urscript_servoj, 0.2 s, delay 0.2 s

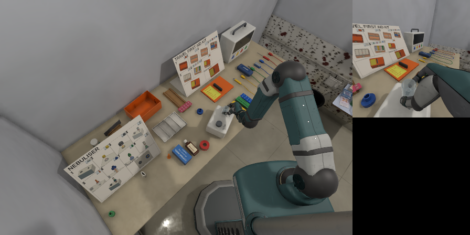R joints -6 62 121 -53 53, 565 86 914, 33 51 -79, 83 -56 -2, 18, tips 17 23 124, 16 66 125, 7 45 63. Torso joints 818. Base. Camera -32 446 1904, 50 -4 -87, -8 -100 1
servoj([-0.0972, 1.0814, 2.1081, -0.9198, 0.9174])
rq_move(208)
set_thumb([0.017, 0.023, 0.124])
set_index([0.016, 0.066, 0.125])
set_middle([0.007, 0.045, 0.063])
set_torso([0.818])
set_base([0.000, 0.000, 0.0000])

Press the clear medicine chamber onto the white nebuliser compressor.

servoj([-0.0948, 1.0804, 2.1093, -0.9174, 0.9164])
rq_move(198)
set_thumb([0.016, 0.019, 0.124])
set_index([0.016, 0.070, 0.125])
set_base([0.000, 0.000, -0.0002])
